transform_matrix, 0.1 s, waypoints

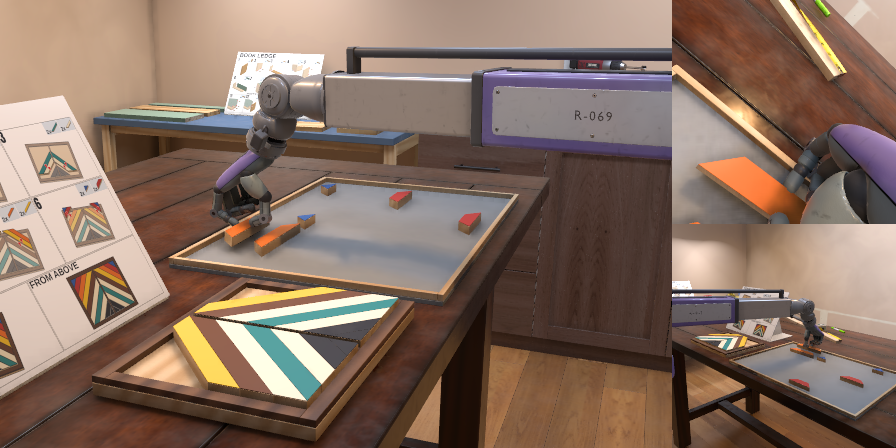R 792 -182 25, -21 0 -98, 98 -3 -21, 5, tips 18 29 105, 19 63 104, 6 35 83, -9 30 75, -17 31 66. Base. Camera 227 983 392, 32 -91 -27, -94 -33 1
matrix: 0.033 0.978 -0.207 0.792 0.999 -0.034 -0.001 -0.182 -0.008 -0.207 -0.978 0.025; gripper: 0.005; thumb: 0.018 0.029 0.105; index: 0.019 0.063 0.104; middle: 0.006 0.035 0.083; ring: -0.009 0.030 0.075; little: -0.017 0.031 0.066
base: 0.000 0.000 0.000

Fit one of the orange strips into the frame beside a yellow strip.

matrix: 0.033 0.978 -0.207 0.782 0.999 -0.034 -0.001 -0.156 -0.008 -0.207 -0.978 0.052; gripper: 0.000; thumb: 0.018 0.038 0.100; index: 0.020 0.055 0.101; middle: 0.007 0.033 0.077; ring: -0.009 0.029 0.070; little: -0.016 0.030 0.061
